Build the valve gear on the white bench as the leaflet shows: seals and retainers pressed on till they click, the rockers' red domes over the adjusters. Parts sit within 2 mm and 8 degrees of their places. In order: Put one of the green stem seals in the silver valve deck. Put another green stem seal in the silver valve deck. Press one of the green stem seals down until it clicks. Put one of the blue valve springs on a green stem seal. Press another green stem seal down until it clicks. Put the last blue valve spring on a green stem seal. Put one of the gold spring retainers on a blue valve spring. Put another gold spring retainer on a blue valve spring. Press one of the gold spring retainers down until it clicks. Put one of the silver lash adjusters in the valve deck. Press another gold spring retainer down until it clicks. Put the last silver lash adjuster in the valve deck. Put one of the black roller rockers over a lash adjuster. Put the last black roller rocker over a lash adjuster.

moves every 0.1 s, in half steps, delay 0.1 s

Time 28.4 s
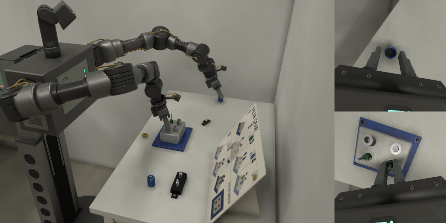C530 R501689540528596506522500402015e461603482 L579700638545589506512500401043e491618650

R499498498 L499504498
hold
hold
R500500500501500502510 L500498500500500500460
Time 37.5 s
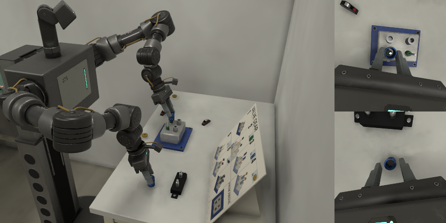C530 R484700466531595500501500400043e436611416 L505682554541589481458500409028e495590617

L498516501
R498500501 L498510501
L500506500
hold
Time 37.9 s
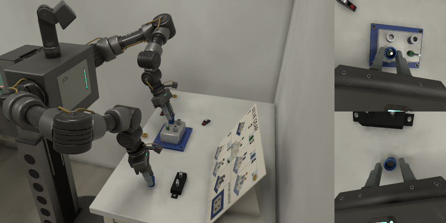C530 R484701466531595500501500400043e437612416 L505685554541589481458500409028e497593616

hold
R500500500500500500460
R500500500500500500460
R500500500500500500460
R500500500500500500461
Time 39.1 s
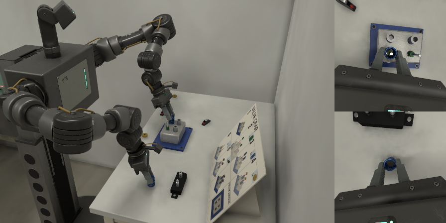C530 R484701466531595500501500400027e437612416 L505685554541589481458500409032e497594616

R506466525500498500500 L498500501
R510458545500496500500e521460537
R512454562500494500500
R517450579500494500500 L500494500
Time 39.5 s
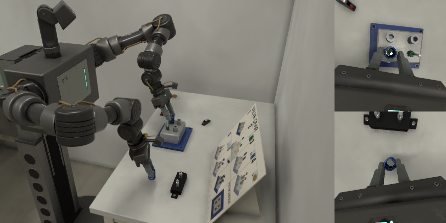C530 R485694471531595501503500400027e439606420 L505685554541589481458501409036e497594616

R519450589500492500500 L500486500e494484502
R522452593500492500500 L500476500e491476504
R521454595500492500500 L501468502e489472508
R521458595500492500500 L505460511500496500500
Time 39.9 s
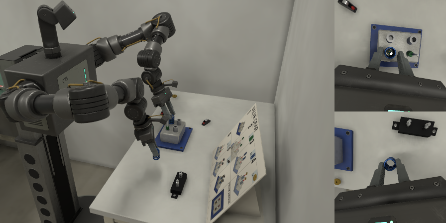C530 R489683490531595502508500400027e447598435 L505683554541589481458500409036e496591617

R521462595500492500500 L511456522501494502500
R521464598502492499500 L520460542500490503500
R521466598502492499500 L528466561501486504508
R522468600500492500500 L530472580501480504500
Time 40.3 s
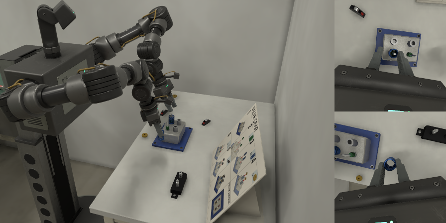C530 R494675510531595504514500401027e453592453 L508674559541589483462500408036e492586624

R522472597500492500500 L528478595502478503500e469496581
R519478589500492500500 L522484604502476503500e465502586
R516488574502494499500 L515490604501476504500e463510585
R512496555502496499500 L509498606502476506500
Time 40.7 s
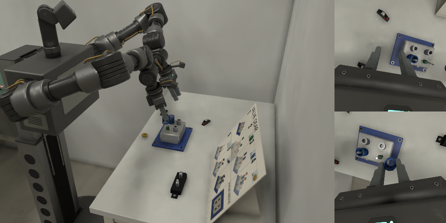C530 R499669531530595506520500402027e456589472 L514669579541591490477500403044e486585642

R507504534 L504504605502476506500
R504508517500498500500 L499512606501476504500
R501508504 L495520604502478503500
R500504500 L491528605502478503500e455540571
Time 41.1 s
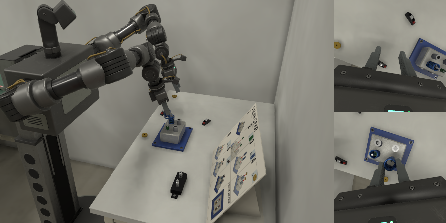C530 R500669540530595507521500402027e456590481 L515669599538592496492499400044e477591661

R499502498 L489534601501478504500
L488538597501480504500
L491544597501480504500
L494550595501480504500
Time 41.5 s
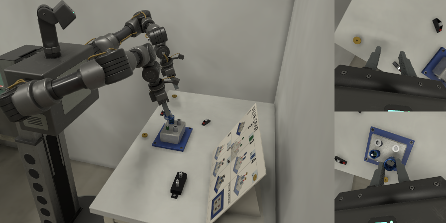C530 R500670540530595507522500402027e457591481 L513677624535594503510500401044e466602676

L497552593501480504500
L500554586500480503500
L503554577501482502500
L506548560501486502500
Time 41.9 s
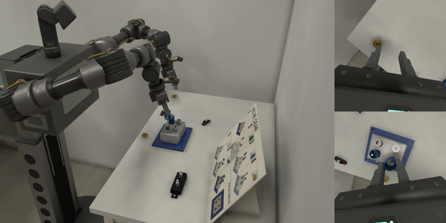C530 R500670540530595507522500402027e457591480 L512688644531595507525500403044e456615686

L505538541500492500500
L501528522500496500500
L500516507
L500506500
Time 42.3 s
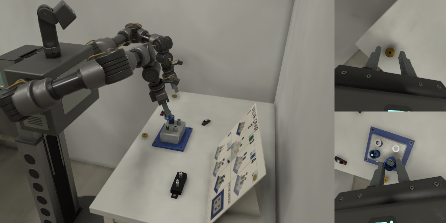C530 R500670540530595507522500402027e457591481 L513697654529595510531500405044e452621689

hold
hold
hold
R500504500
R500512497
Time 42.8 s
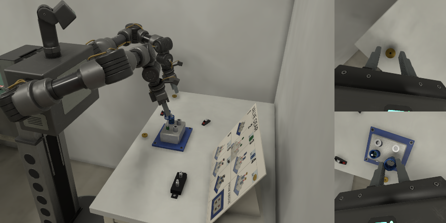C530 R500670540530595507522500402027e457591481 L513698654529595510532500405044e452621689

R500524497
R500532497
R500540500
R500542500
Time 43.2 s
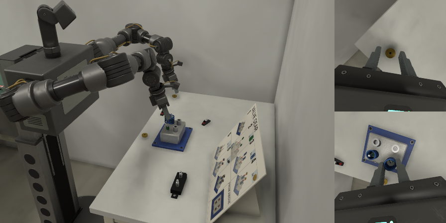C530 R501675540530595507522500402027e458594480 L513698654529595510532500405044e452621689

R499538498e506518505
R499530498
R499520498
R498514501
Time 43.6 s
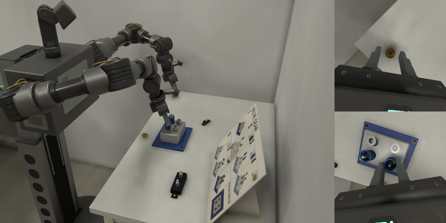C530 R501684539530595507522500402027e459598481 L513698654529595510532500405044e452621689

R500510500
hold
hold
R500502500500500500510
R500502500500500500509
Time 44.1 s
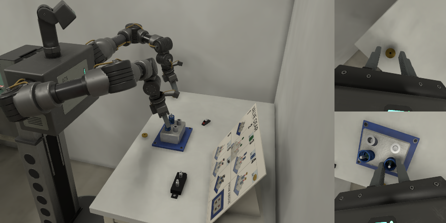C530 R501685540530595507522500402027e460600481 L513698654529595510532500405044e452621689

L500500500
hold
R499498498
R499494498
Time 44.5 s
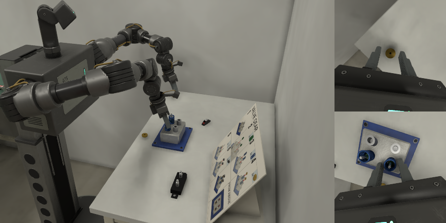C530 R501686540530595507522500402036e460600481 L513698654529595510532500405044e452621689

R499488498
R496478501
R492468503500496500500
R483460507500490500500
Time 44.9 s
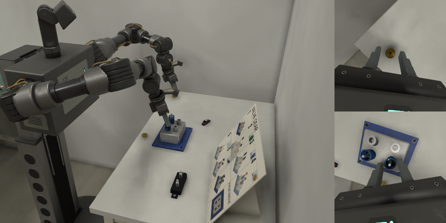C530 R500683539530595507522500402036e459598481 L513698654529595510532500405044e452621689

R474458509500484497507
R465468513500476497500
R460482513500470497500
R462506515502468499500
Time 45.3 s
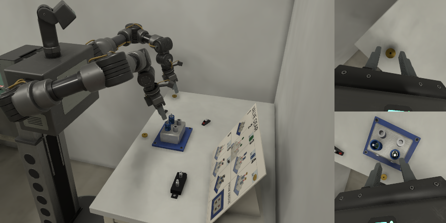C530 R494675542530595512536500407043e457592478 L513698654529595510532500405044e452621689

R463530514502468499500
R460552513500468500500
R456564517500470500500
R449566519502476499500
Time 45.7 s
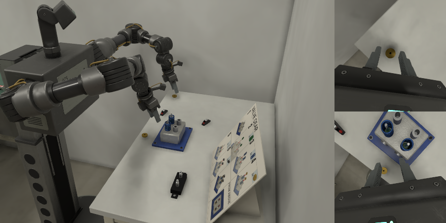C530 R486682545527594519557500418043e458596475 L513698654529595510532500405044e452621689

R447562518502484499500
R454552515502488499500
R466540512500492500500
R482528506
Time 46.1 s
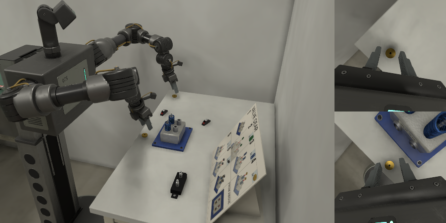C530 R475695549526594523567500426043e461605477 L513698654529595510532500405044e452621689

R492516503
R497508500
hold
hold
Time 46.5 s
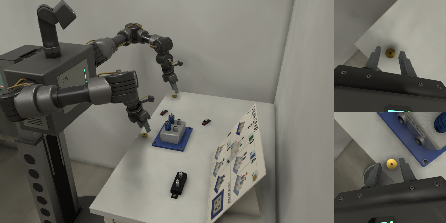C530 R474698550525594523567500426043e462608478 L513698654529595510532500405044e452621689

hold
R500504500
R500510500
R499518498e501506502
R499524498
